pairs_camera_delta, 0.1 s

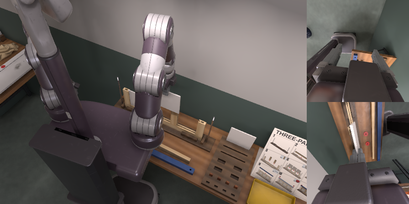R 63 -50 1223, 3 62 78, -49 69 -53, 5. L -476 -22 1401, 2 63 78, 49 -68 54, 94. Base. Camera 1276, -2 -62 -78

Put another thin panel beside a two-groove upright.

R: position x=-25 y=-17 z=+28 rotation rx=+0.4 ry=-0.6 rz=+0.5 grip=-5 | L: position x=+0 y=+0 z=+0 rotation rx=-0.1 ry=+0.0 rz=+0.0 | base forward=+0 left=+0 turn_left=+0.0
